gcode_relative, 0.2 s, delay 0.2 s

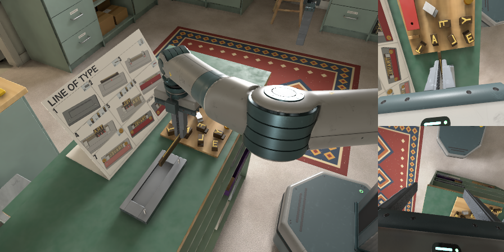R 425 -174 1095, 0 0 -100, 0 100 0, 128. L 703 272 940, 0 2 -100, -99 12 0, 7. Camera 450 789 1604, 27 -62 -74, -93 -37 -3

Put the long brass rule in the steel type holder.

T1 G91 G1 X0.0 Y0.4 Z0.1
T2 G91 G1 X10.7 Y30.1 Z-13.0 A0.0 B0.0 C0.0 S0.0
